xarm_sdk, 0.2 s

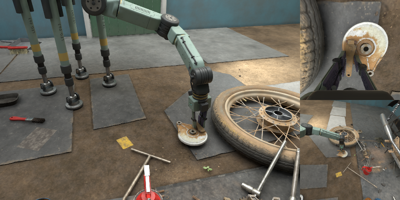R 788 6 63, 4 6 -100, -62 -78 -7, 23. Camera 1014 -756 674, -46 71 -53, 84 54 0
arm.set_servo_cartesian([788.0, 5.9, 62.6, -176.0, 0.1, -38.7])
arm.set_gripper_position(163)

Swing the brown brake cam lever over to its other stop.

arm.set_servo_cartesian([785.3, 3.0, 60.4, -175.2, 0.3, -31.9])
arm.set_gripper_position(62)
